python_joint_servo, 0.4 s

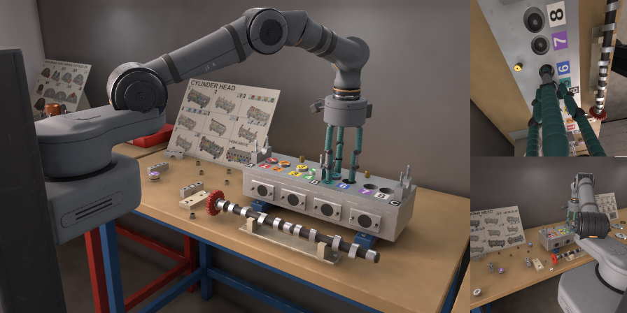R joints 0 32 61 53 -21 77 6, 641 -262 950, 1 0 -100, -86 -51 -1, 49. Torso joints 821. Base. Camera -318 -641 1359, 75 56 -34, 60 -80 0
arm.servo_j([0.001, 0.558, 1.061, 0.927, -0.372, 1.349, 0.097])
arm.gripper.move(0.049)
torso.move(0.821)
base.move(0.000, 0.000, 0.000)

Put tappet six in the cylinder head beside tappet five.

arm.servo_j([0.021, 0.533, 1.021, 0.919, -0.393, 1.408, 0.081])
